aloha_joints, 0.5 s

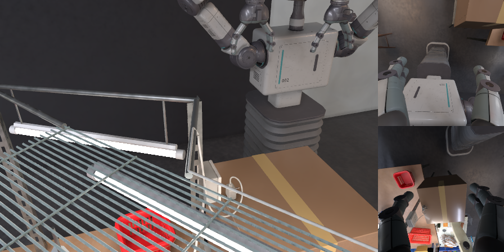R joints 11 138 10 93 -39 104 103, 348 -375 1474, 0 0 -100, 6 100 0, 111, tips 0 -65 146, 12 64 147, -12 64 147. L joints 144 12 -103 81 -39 98 -24, 335 -54 1442, 0 0 -100, 0 -100 0, 126, tips 0 75 145, 12 -74 147, -12 -74 147. Torso joints 366. Camera 1371 -859 1816, -84 21 -50, 26 97 -3
[2.521, 0.215, -1.805, 1.419, -0.685, 1.715, -0.413, 1.00, 0.000, 0.075, 0.145, 0.012, -0.074, 0.147, -0.012, -0.074, 0.147, 0.200, 2.413, 0.181, 1.623, -0.684, 1.823, 1.804, 0.88, 0.000, -0.065, 0.146, 0.012, 0.064, 0.147, -0.012, 0.064, 0.147, 0.366]

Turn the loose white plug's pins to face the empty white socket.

[2.523, 0.216, -1.804, 1.420, -0.684, 1.716, -0.411, 1.00, 0.000, 0.075, 0.145, 0.012, -0.074, 0.147, -0.012, -0.074, 0.147, -0.118, 2.406, 0.241, 1.384, -0.763, 1.723, 1.986, 0.63, 0.000, -0.052, 0.146, 0.012, 0.043, 0.147, -0.012, 0.043, 0.147, 0.365]
